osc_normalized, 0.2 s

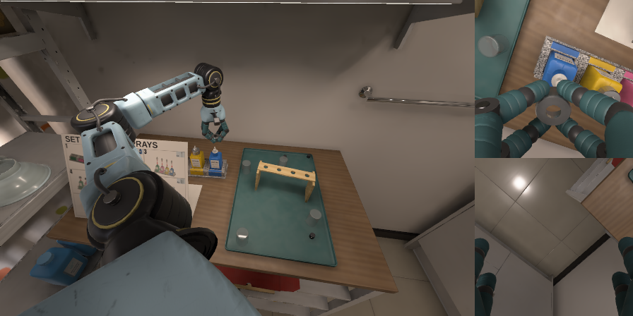R 536 -188 354, 0 0 -100, 0 100 0, 112, tips 19 -66 131, 19 66 131, -19 66 131, -19 -66 131. L 354 575 194, 0 -1 -100, -94 34 -1, 5, tips 19 10 130, 19 -11 130, -19 -10 130, -19 9 130. Base. Head 55 43. Camera 101 70 606, 42 60 -68, 82 -58 0

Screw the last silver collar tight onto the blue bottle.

[0.001, 0.002, 0.000, 0.000, 0.000, 0.000, -1.00, 0.000, 0.000, 0.000, 0.000, 0.000, 0.000, 0.000, 0.000, 0.000, 0.000, 0.000, 0.000, -0.009, 0.062, -0.088, -0.001, 0.002, 0.068, 1.00, 0.000, 0.000, 0.000, 0.000, 0.000, 0.000, 0.000, 0.000, 0.000, 0.000, 0.000, 0.000, 0.000, 0.000, 0.000, 0.000, 0.000]
